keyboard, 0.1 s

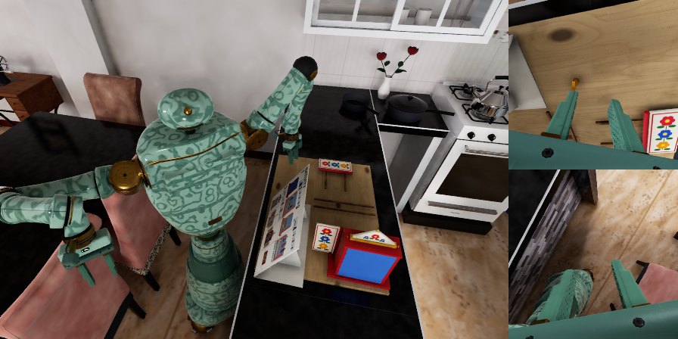R -407 706 352, 17 94 -29, -86 0 -51, 46. L 194 912 1065, 14 98 -14, 56 4 82, 39. Base. Camera 1071, 0 68 74, 100 1 0

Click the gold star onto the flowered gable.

L> a1 f6 s5 e1 j1 x8
